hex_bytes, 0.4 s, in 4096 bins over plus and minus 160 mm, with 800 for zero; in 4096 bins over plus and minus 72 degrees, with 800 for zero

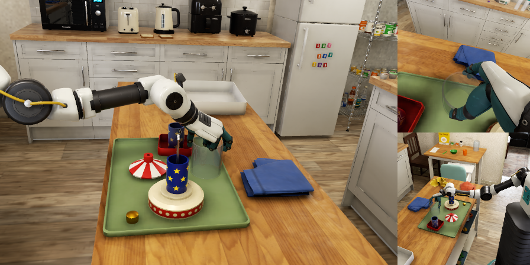R 50 438 889, 1 91 42, 100 0 -2, 86, tips 16 -2 124, 23 100 125, 6 99 125, -9 41 60, -21 40 54. Base. Camera 535, 2 41 91, 100 -6 0

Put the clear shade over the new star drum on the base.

8D27F76208008008004238008008008008008008008008007FF80C7E77FD80F7E9800800800
